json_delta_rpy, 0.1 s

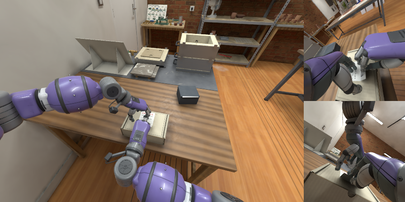R 461 132 836, 71 2 -70, 70 -7 71, 0, tips 15 39 123, 24 49 125, 6 51 124, -10 43 56. L 493 162 837, -4 6 -100, -49 87 7, 47, tips 15 -16 124, 24 -78 125, 6 -78 125, -10 -40 66. Base. Head 14 45. Camera 168 19 1308, 69 17 -71, 23 -97 0

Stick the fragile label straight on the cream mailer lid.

{"left": {"position": {"x": -0.6, "y": -1.2, "z": -4.8}}}
